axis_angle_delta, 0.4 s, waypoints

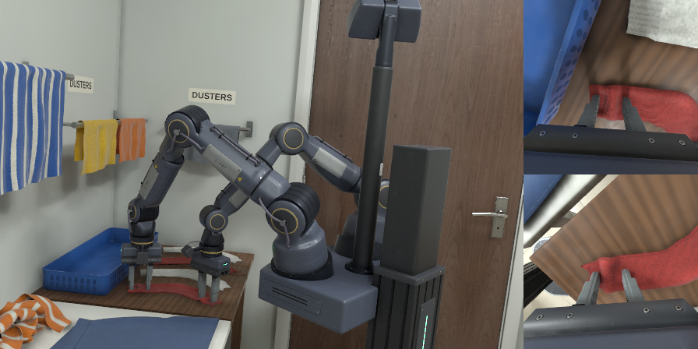R 313 239 14, 0 1 -100, 99 11 0, 36. L 486 351 14, 0 0 -100, -49 -87 0, 36. Base. Camera -678 1130 552, 67 -73 -13, -73 -68 8

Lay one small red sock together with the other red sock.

right position: 1.4 0.1 -0.2; rotation: -0.09 -0.96 0.25 0.1; gripper: 1.6
left position: -0.7 -1.1 -0.2; gripper: 2.6
base: 0.0 0.0 0.0
